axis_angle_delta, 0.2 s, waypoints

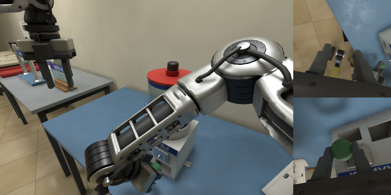R 385 -45 99, 39 -52 -76, 80 60 0, 34. L 519 221 332, 0 0 -100, 11 -99 0, 42. Base. Head -4 28. Camera 131 -6 481, 88 -6 -47, -7 -100 0

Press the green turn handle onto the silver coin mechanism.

right position: 0.9 0.4 0.0; rotation: -0.40 -0.38 0.83 8.8; gripper: 2.4
left position: 0.0 0.0 0.0
base: 0.0 0.0 0.0
